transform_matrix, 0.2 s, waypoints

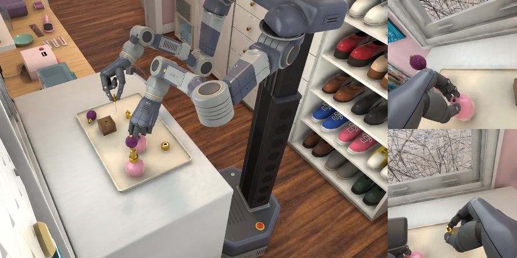R 554 9 152, 12 70 -70, 99 -17 0, 1, tips 15 34 124, 17 56 126, 6 44 67, -10 42 59, -21 41 53. L 505 134 81, 15 -10 -98, -64 -77 -1, 9, tips 15 -34 124, 24 -57 126, 5 -58 125, -10 -43 56, -22 -42 51. Base. Camera 623 983 936, -25 -67 -70, -95 32 3
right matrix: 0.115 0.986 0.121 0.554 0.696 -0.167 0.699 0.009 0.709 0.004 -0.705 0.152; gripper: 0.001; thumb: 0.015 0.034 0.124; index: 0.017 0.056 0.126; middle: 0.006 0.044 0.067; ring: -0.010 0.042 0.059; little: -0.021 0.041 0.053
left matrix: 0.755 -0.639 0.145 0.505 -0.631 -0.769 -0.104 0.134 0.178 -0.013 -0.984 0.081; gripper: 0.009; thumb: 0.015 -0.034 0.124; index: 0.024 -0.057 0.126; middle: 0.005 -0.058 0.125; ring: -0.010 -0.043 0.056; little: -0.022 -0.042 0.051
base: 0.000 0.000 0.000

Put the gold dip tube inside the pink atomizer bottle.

right matrix: 0.114 0.986 0.121 0.553 0.696 -0.167 0.699 0.009 0.709 0.004 -0.705 0.152; gripper: 0.000; thumb: 0.015 0.040 0.123; index: 0.017 0.050 0.124; ring: -0.011 0.042 0.059; little: -0.021 0.040 0.054
left matrix: 0.755 -0.640 0.146 0.505 -0.631 -0.768 -0.105 0.134 0.179 -0.013 -0.984 0.079; gripper: 0.000; thumb: 0.017 -0.054 0.117; index: 0.022 -0.047 0.122; middle: 0.005 -0.048 0.120
